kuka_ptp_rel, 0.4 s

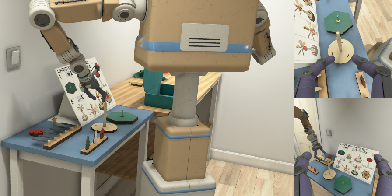R joints 31 38 -14 103 -65 26 139, 400 -111 1253, 12 99 -7, 99 -12 -2, 126, tips 0 -74 146, 0 74 147. L joints 38 85 -101 125 3 -11 140, 256 310 969, 44 -47 -76, -73 -68 0, 33, tips 0 25 146, 0 -25 146. Torso joints 681. Base. Camera -1459 659 1467, 91 -31 -27, -30 -95 7

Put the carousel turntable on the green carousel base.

R: PTP_REL {A1 -0.13, A2 0.04, A3 0.11, A4 0.24, A5 0.04, A6 -0.04, A7 0.10}
L: PTP_REL {A1 0.79, A2 -10.07, A3 2.06, A4 -7.89, A5 -2.08, A6 -2.35, A7 3.10}
L: GRIP(33.6)
